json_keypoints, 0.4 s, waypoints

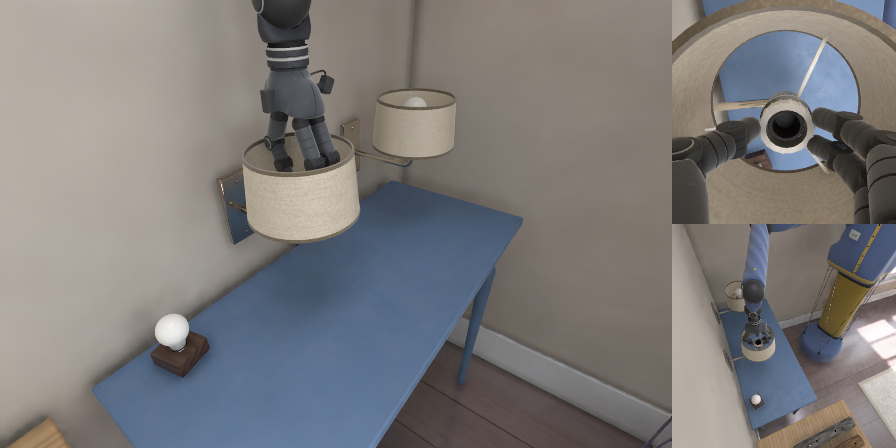R 943 -77 1056, 0 1 -100, -84 54 1, 48, tips 0 -35 176, 15 36 178, -15 35 178. Base. Camera 733 448 1323, 23 -81 -54, -97 -25 -3
{"arm": {"points": [943.7, -77.5, 1176.3, 971.7, -95.0, 1056.1, 914.9, -58.5, 1056.5], "thumb": [0.0, -34.6, 176.3], "index": [15.2, 36.1, 177.9], "middle": [-15.2, 34.8, 177.7]}, "base": [0.0, 0.0, 0.000]}

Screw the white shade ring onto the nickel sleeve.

{"arm": {"points": [943.2, -79.3, 1174.4, 947.0, -105.0, 1054.3, 937.5, -52.6, 1054.6], "thumb": [0.0, -22.7, 173.3], "index": [15.2, 25.1, 175.8], "middle": [-15.2, 24.8, 175.8]}, "base": [-0.1, 0.0, 0.000]}
